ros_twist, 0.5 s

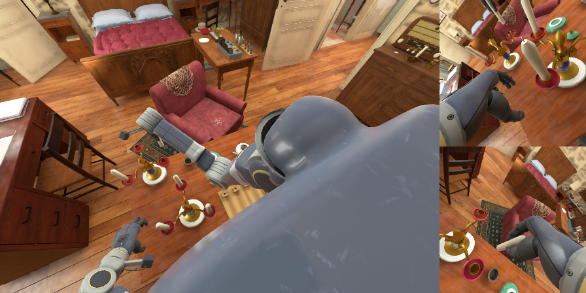R 596 -131 295, -1 0 -100, 98 -19 -1, 11, tips 15 33 124, 23 58 125, 7 60 125, -10 43 56, -22 42 51. L 302 151 204, 0 0 -100, -86 51 0, 65, tips 15 -6 124, 24 -87 126, 6 -87 125, -10 -40 66, -22 -39 60. Base. Head -45 57. Camera 82 -49 870, 38 -38 -84, -71 -71 0

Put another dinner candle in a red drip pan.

right_twist: {linear: {x: 0.164, y: 0.138, z: 0.010}, angular: {x: 0.00, y: 0.00, z: 0.33}}
right_gripper: {position: 0.000}
right_thumb: {thumb_x: 0.000, thumb_y: 0.000, thumb_z: 0.000}
right_index: {index_x: 0.000, index_y: 0.000, index_z: 0.000}
right_middle: {middle_x: 0.000, middle_y: 0.000, middle_z: 0.000}
right_ring: {ring_x: 0.000, ring_y: 0.000, ring_z: 0.000}
right_little: {little_x: 0.000, little_y: 0.000, little_z: 0.000}
left_twist: {linear: {x: 0.000, y: 0.001, z: 0.000}, angular: {x: 0.00, y: 0.00, z: 0.00}}
left_gripper: {position: 0.066}
left_thumb: {thumb_x: 0.000, thumb_y: 0.000, thumb_z: 0.000}
left_index: {index_x: 0.000, index_y: 0.000, index_z: 0.000}
left_middle: {middle_x: 0.000, middle_y: 0.000, middle_z: 0.000}
left_ring: {ring_x: 0.000, ring_y: 0.000, ring_z: 0.000}
left_little: {little_x: 0.000, little_y: 0.000, little_z: 0.000}
cmd_vel: {linear: {x: 0.000, y: 0.000}, angular: {z: 0.000}}
head: {pan: 0.00, tilt: 0.00}
